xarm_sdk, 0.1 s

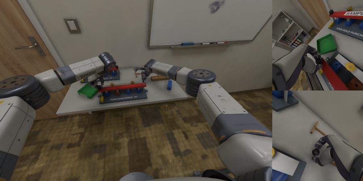R 788 -192 4, 0 0 -100, 100 -2 0, 38, tips 15 20 124, 24 73 125, 6 73 125, -10 40 66, -22 40 59. L 648 160 96, 0 0 -100, -27 -96 0, 20, tips 15 -29 124, 23 -64 125, 6 -64 125, -10 -43 56, -22 -42 51. Base. Head -9 44. Camera 132 -13 516, 71 -12 -69, -16 -99 0
right.set_servo_cartesian([787.5, -191.7, 4.3, -179.9, 0.1, 88.7])
right.set_gripper_position(340)
right.move_thumb(14.5, 19.9, 124.4)
right.move_index(24.1, 73.3, 125.1)
right.move_middle(6.3, 73.4, 125.3)
right.move_ring(-9.8, 40.0, 66.0)
right.move_little(-21.7, 39.6, 59.2)
left.set_servo_cartesian([648.2, 160.4, 96.2, -179.8, 0.2, -15.4])
left.set_gripper_position(175)
left.move_thumb(14.8, -29.0, 124.0)
left.move_index(23.5, -63.7, 124.9)
left.move_middle(6.2, -63.7, 124.8)
left.move_ring(-9.8, -42.9, 55.7)
left.move_little(-22.0, -41.6, 51.1)
base.move(0.0, 0.0, 0.0)
head.move(-9.2, 43.6)

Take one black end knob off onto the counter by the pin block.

right.set_servo_cartesian([786.4, -192.5, 23.3, -180.0, 0.1, 88.7])
right.set_gripper_position(358)
right.move_thumb(14.6, 19.2, 124.4)
right.move_index(24.1, 75.3, 125.1)
right.move_middle(6.3, 75.4, 125.3)
right.move_ring(-9.8, 40.1, 66.2)
right.move_little(-21.4, 39.5, 58.8)
left.set_servo_cartesian([648.0, 160.5, 99.5, -179.8, 0.1, -15.4])
left.set_gripper_position(37)
left.move_thumb(18.8, -49.0, 117.0)
left.move_index(21.4, -52.6, 121.1)
left.move_middle(6.2, -57.6, 122.5)
left.move_ring(-9.9, -42.5, 56.0)
left.move_little(-21.4, -40.9, 51.5)
base.move(0.0, -0.1, 0.0)
